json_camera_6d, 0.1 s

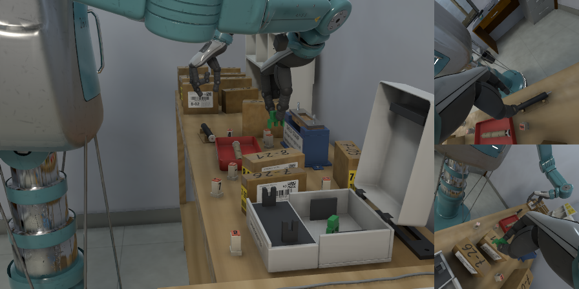R 114 -62 944, 2 95 30, -47 -26 84, 0, tips 16 36 124, 16 58 125, 7 45 63. L -27 -155 1398, 17 92 34, 91 -28 31, 18, tips 15 -23 124, 15 -70 126, 7 -43 74. Base. Camera 422, -2 -95 -30
{"right": {"position": [0.114, -0.062, 0.944], "rotation": [-0.882, 0.157, -0.445, -0.472, -0.257, 0.843], "gripper": 0.000, "thumb": [0.016, 0.036, 0.124], "index": [0.016, 0.058, 0.125], "middle": [0.007, 0.045, 0.063]}, "left": {"position": [-0.027, -0.155, 1.398], "rotation": [-0.379, -0.262, 0.887, 0.910, -0.277, 0.308], "gripper": 0.018, "thumb": [0.015, -0.023, 0.124], "index": [0.015, -0.070, 0.126], "middle": [0.007, -0.043, 0.074]}, "base": [0.000, 0.000, 0.000]}

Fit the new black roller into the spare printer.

{"right": {"position": [0.114, -0.062, 0.944], "rotation": [-0.882, 0.157, -0.445, -0.471, -0.257, 0.844], "gripper": 0.000, "thumb": [0.017, 0.047, 0.120], "index": [0.018, 0.047, 0.121], "middle": [0.007, 0.045, 0.063]}, "left": {"position": [-0.032, -0.140, 1.413], "rotation": [-0.230, -0.288, 0.930, 0.955, -0.248, 0.160], "gripper": 0.018, "thumb": [0.015, -0.023, 0.124], "index": [0.015, -0.070, 0.126], "middle": [0.006, -0.043, 0.074]}, "base": [0.000, 0.000, 0.000]}
